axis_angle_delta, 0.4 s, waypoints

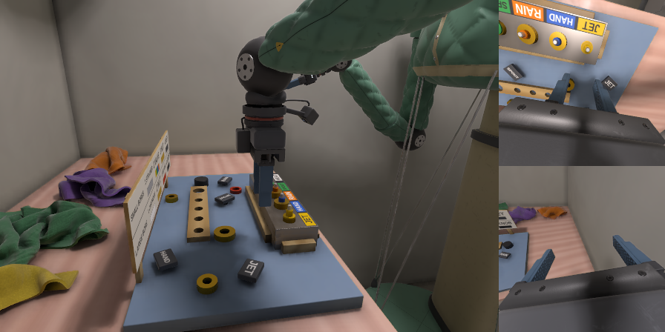R 595 -126 300, 93 -6 -37, 7 -94 34, 110. L 609 485 124, 0 0 -100, -26 97 0, 44. Camera 577 941 322, 11 -94 -31, -99 -12 1

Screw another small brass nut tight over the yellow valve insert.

right position: 0.0 0.0 0.0
left position: 2.3 5.3 -2.0; rotation: 0.00 0.00 1.00 47.9
